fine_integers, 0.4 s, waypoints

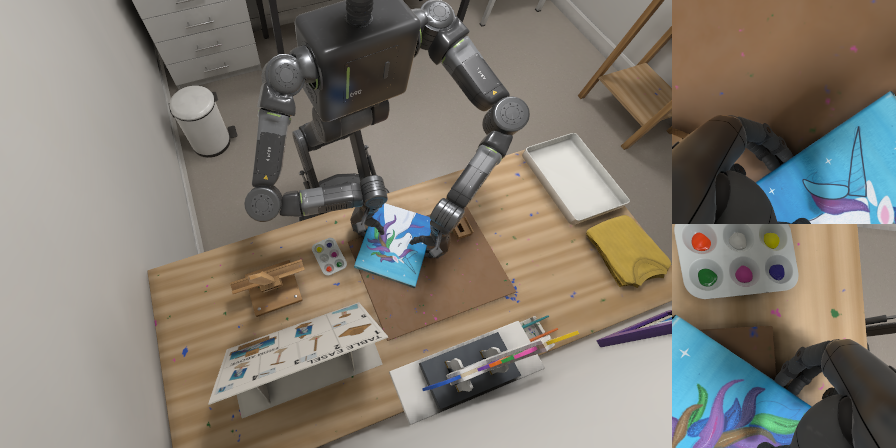R 342 -100 41, 41 39 -83, -59 -58 -56, 53, tips 15 14 125, 24 82 125, 6 83 126, -10 40 66, -21 39 60. L 458 13 43, -40 -40 -82, -59 -58 57, 54, tips 15 -14 124, 24 -83 125, 6 -83 125, -10 -40 66, -21 -40 59. Base. Camera 740 -417 1145, -39 18 -90, 43 90 -1
34164,-9965,4120,-23755,10049,-3142,5324,1524,1431,12453,2429,8215,12512,608,8294,12553,-960,4012,6619,-2117,3908,5972,45784,1254,4253,23698,-9933,-3065,5352,1508,-1448,12409,2374,-8289,12542,596,-8310,12486,-968,-3995,6622,-2077,-3950,5920,0,0,0

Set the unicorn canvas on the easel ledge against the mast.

34697,-9562,4366,-23619,9992,-3178,3897,1523,1405,12473,2316,7644,12518,655,7623,12458,-963,4013,6665,-2117,3903,5891,45188,662,4344,23551,-9942,-3172,3918,1514,-1464,12486,2385,-7583,12538,650,-7637,12546,-972,-3999,6637,-2124,-3952,5983,-3,5,0
